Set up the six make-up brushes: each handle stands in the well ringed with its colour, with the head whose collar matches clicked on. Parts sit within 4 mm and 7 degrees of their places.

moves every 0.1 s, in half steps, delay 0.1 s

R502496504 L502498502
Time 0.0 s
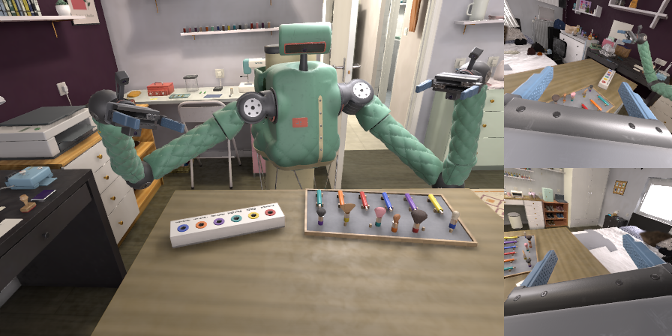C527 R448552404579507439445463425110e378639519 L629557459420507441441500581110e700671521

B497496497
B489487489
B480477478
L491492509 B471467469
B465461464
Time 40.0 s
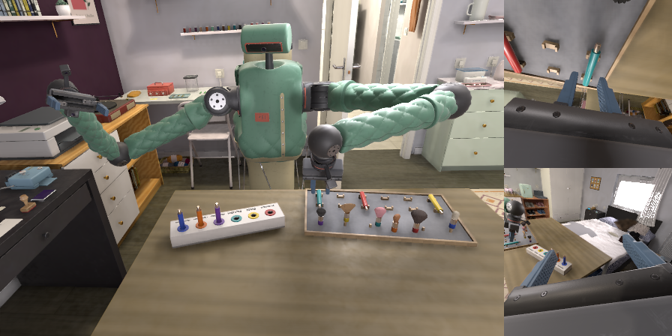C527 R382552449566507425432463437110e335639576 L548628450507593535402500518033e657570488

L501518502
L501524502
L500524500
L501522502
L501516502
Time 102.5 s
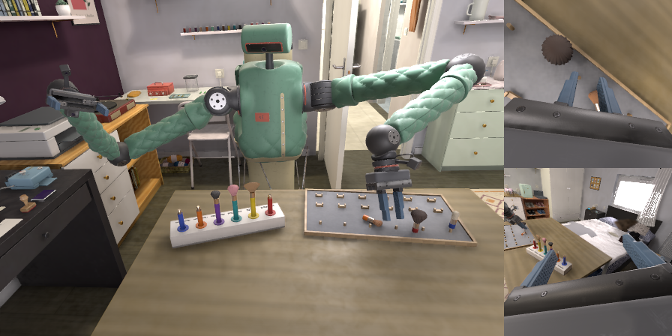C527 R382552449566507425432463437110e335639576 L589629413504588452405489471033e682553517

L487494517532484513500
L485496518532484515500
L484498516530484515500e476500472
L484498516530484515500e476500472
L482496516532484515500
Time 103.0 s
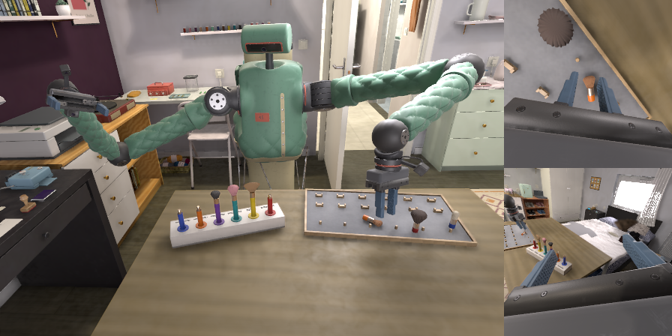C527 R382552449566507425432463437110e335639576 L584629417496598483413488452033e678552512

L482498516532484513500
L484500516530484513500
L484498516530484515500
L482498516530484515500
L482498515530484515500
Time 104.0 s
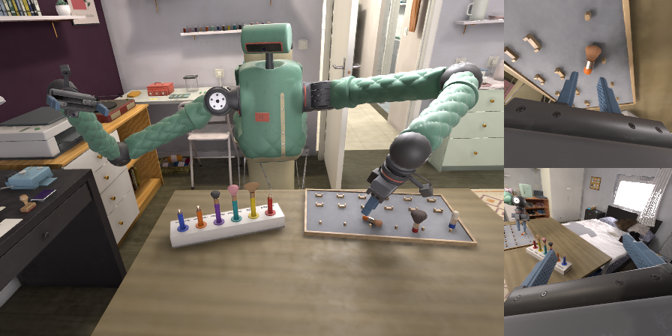C527 R382552449566507425432463437110e335639577 L576629423473593525430499429033e673559504

L501498504502500499500
hold
hold
L504510501
L508520499501498502500e493508492
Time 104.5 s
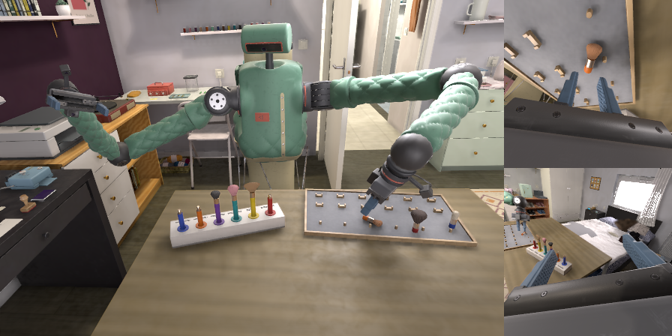C527 R382552449566507425432463437110e335639577 L575629423474593526430500429033e672559504

L506526500
L504522501
L503520501
L501516502
hold
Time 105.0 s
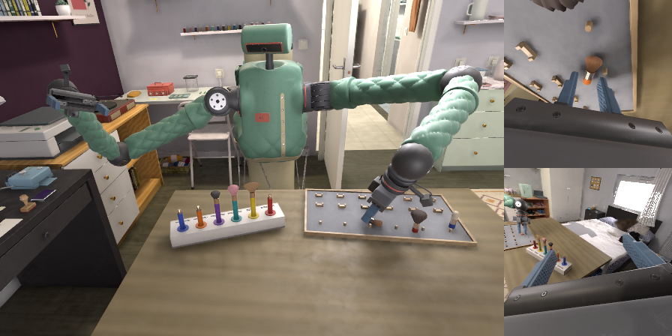C527 R382552449566507425432463437110e335639576 L576636423473593527430500428033e673561503

L501500502
L503498501498500501467
hold
hold
hold
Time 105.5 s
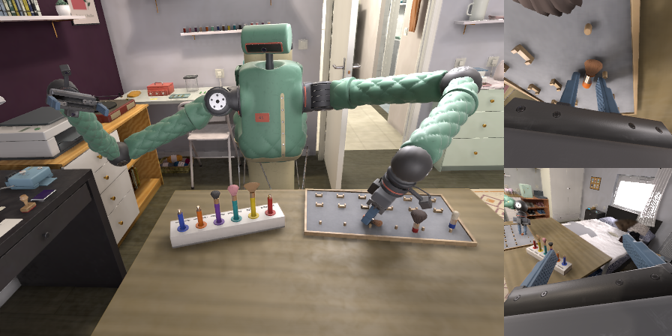C527 R382552449566507425432463437110e335639576 L576636423473593526430499428014e673561503

hold
hold
L501480504
L499462503497500499500
L484444503490504495500
L465436508480510492500
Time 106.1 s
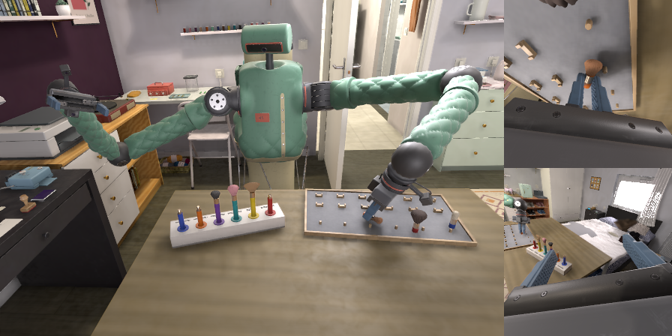C527 R382552449566507425432463437110e335639576 L576631423474593524430499429014e672558504

L441438511471512489500
L424448513468514487500e460448482
L414456514469514489500e450446477
L410460515469514489500
L411466517468514487500
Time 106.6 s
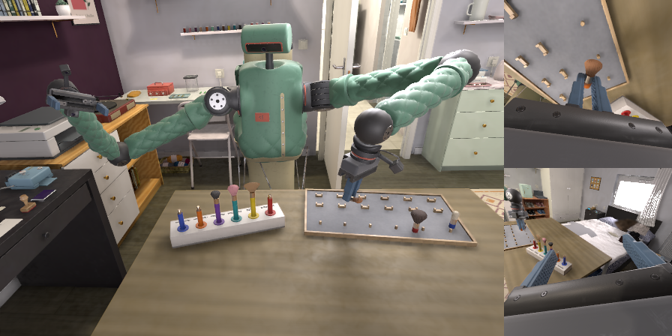C527 R382552449566507425432463437110e335639576 L554616426487599498420488441014e663544501

L408464516467516488500
L408466516467516490500
L406468516467514490500e421448471
L404468517467514488500
L406468516468514487500
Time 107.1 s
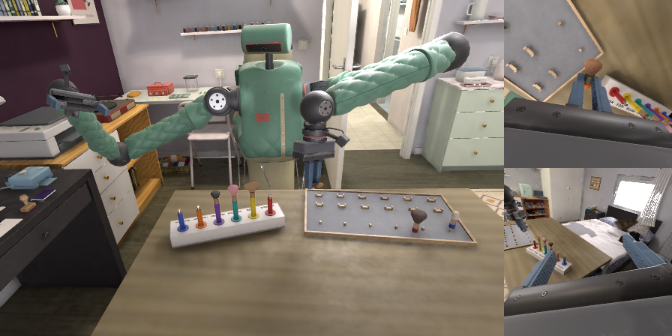C527 R382552449566507425432463437110e335639576 L531609429495596472412483455014e644529495

L408470516469514489500
L408468516467514490500e403452480
L407466518467516488500e396450484
L403466519467516488500e390456486
L402468516467514488500e386462487
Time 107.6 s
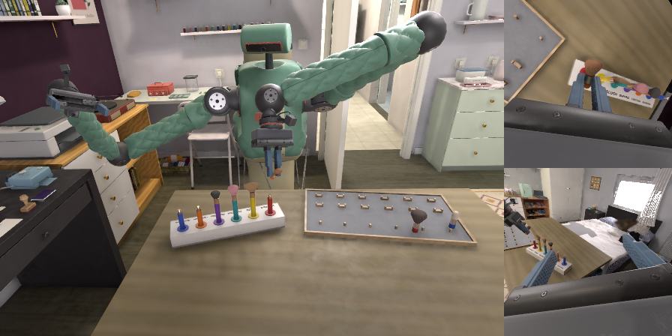C527 R382552449566507425432463437110e334639576 L505601433500584445405483474014e620515492

L401470512467514488500e382466488
L403476507469514489500e383474490
L400482504469514489500e377482490
L399492493467516488500e374494487
L402504484467516488500e373506485
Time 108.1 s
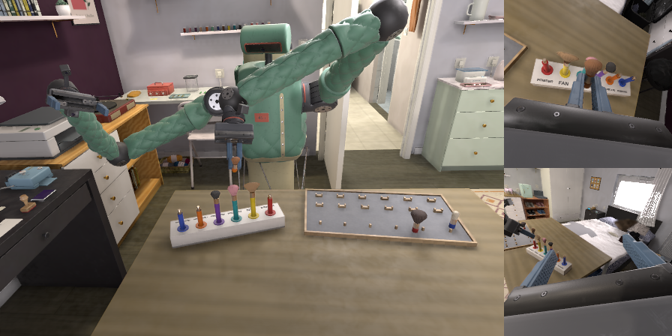C527 R382552449566507425432463437110e334638576 L477595435500564423401488491014e589507491

L418522468467514490500e386522481
L435538456469514489500e398534479
L459542452473512490500
L480538458479510492500
L494530470486506496500
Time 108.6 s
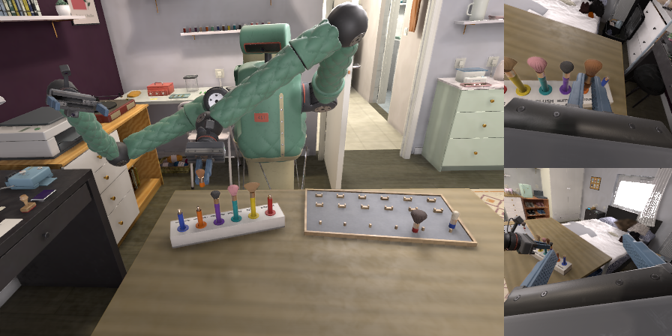C527 R382552449566507425432463437110e334638576 L458605424494539408400499506014e567513487

L500518481
L501508491
hold
hold
hold
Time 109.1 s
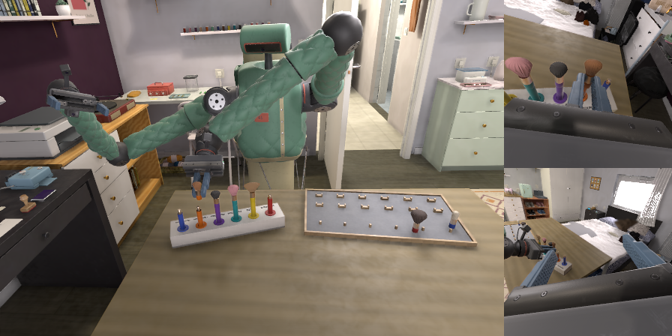C527 R382552449566507425432463437110e334638576 L458608421494537407400500507014e566515485

hold
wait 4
L503496489e488510496
L501498477e489514493
L501504477e488520489
L502514487e487524485
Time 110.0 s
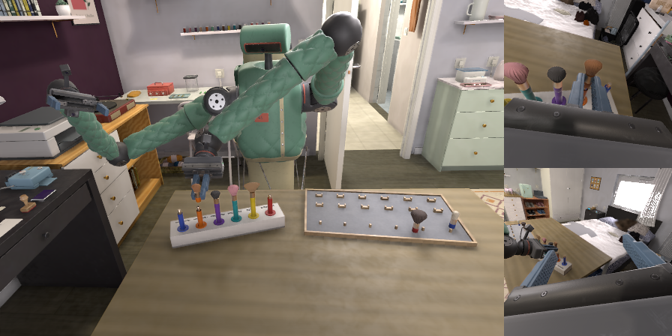C527 R382552449566507425432463437110e334638576 L458609416494537407400500507014e565516484

L501518496e485524486
L501518502e485524488
L503518503502500499500e488522489
L505520503504502499500e492522488
L504522501508500499500e494522487
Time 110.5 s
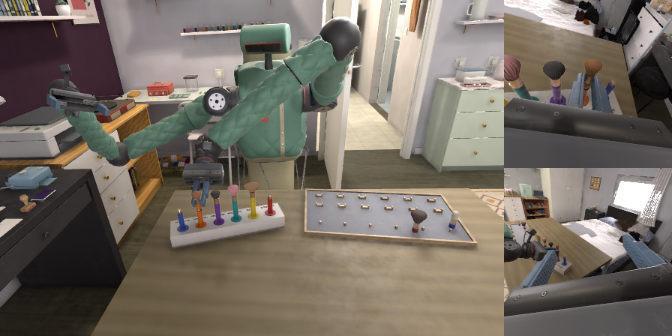C527 R382552450566507425432463437110e334638576 L458613416493537407400500507014e564519483

L504528501510500499500e494524487
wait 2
L504520501
hold
L504518501
L503512501504500499500
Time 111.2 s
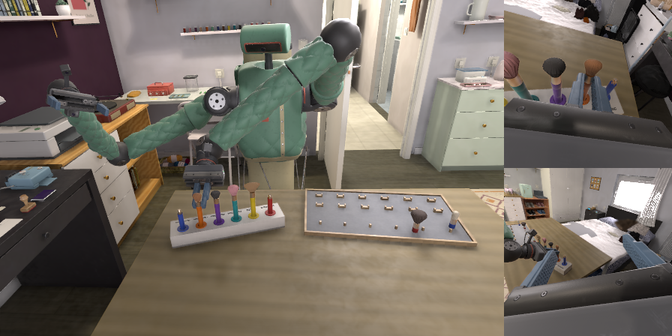C527 R382552450566507425432463437110e334638576 L458614416493538408400500507014e564520482

L503504501502500499500
L503500501502500499500
L503496501500500500510
L501496504500500500504
L501496504501500502513
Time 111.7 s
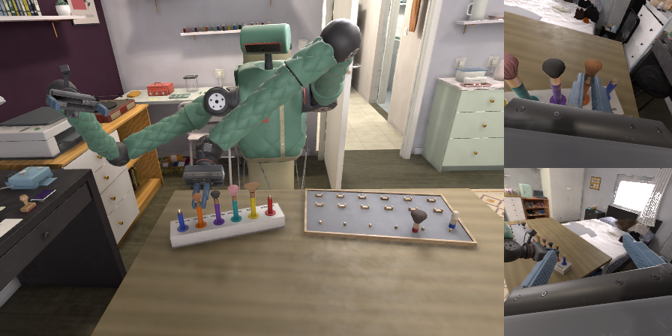C527 R382552449566507425432463437110e334638576 L458614416493538408400500508019e564520483

hold
L503496503500500500500
L503496501
L501496504
L504490518e488500502
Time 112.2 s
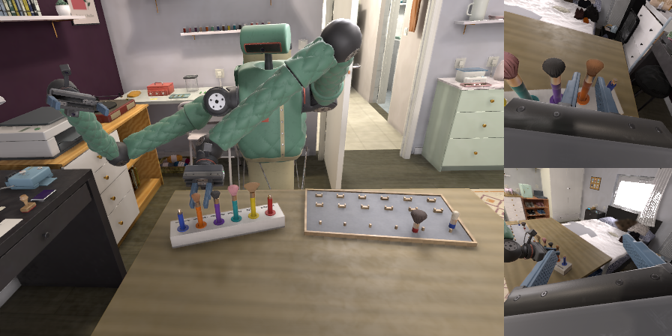C527 R382552449566507425432463437110e334638576 L458614416493538408400500508027e565520482

L504484539e490490508
L507472565502498499500e492480513
L515466584504494501500e497472518
L539468580504494501500e518470517
L564476565506494500506e542474513
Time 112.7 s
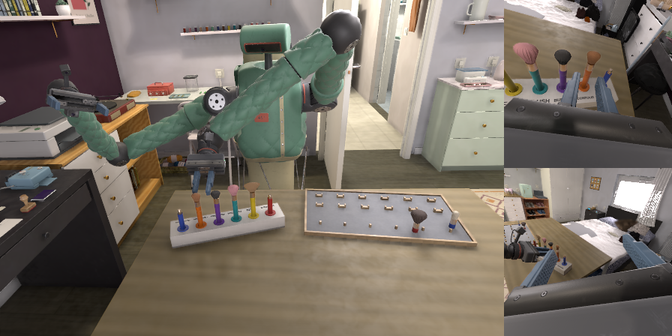C527 R382552450566507425432463437110e334638576 L460608431495540408400500505027e567511488

L593486539506494500500e566482508
L610496514507494502500e582490505
L618504499507492502500e589498502
L618506495506492500500e590502504
L614506494506494500500e590506506
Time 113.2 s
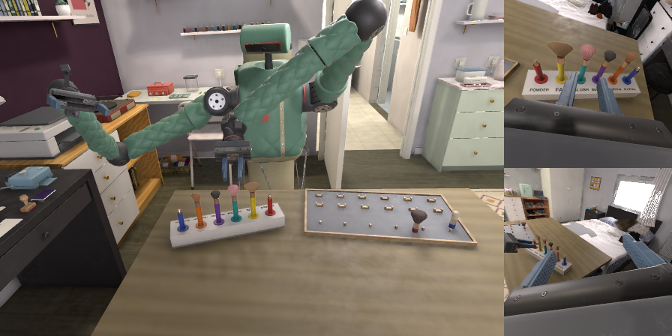C527 R382552449566507425432463437110e334638576 L489607437500545411400499499033e591506491

L615508491506494500500e592508510
L613508490506492500500e590510512
L614508488506492500500e592512516
L616508487506494500500e593512520
L614508488506494500500e592514524
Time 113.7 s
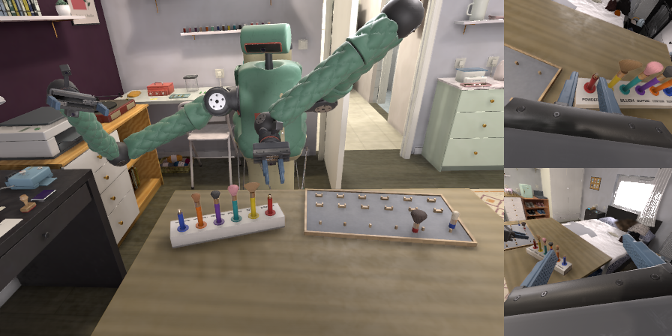C527 R382552449566507425432463437110e334639576 L517609434505550414400499494033e619508497

L616508489506494500500e594518528
L614510489506492500500e590520531
L616508489506492500500e590520536
L614508489506494500500e587522541
L614508488506494500500e586522543
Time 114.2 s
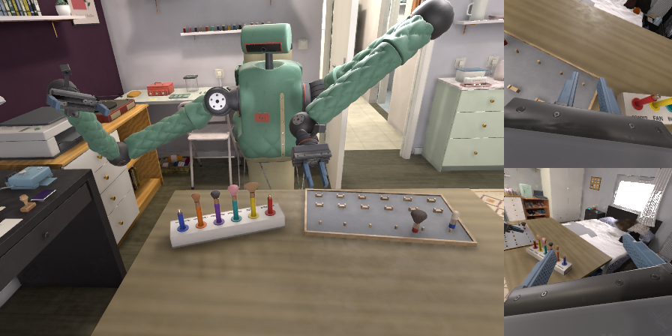C527 R382552449566507425432463437110e335639576 L548612430509555417401499488033e646512508

L616508487506494500500e583526546
L614508488506492500500e579526548
L616508489506492500500e579534548
L610508489506494500500e595566544
L604508489506494500500e607602543
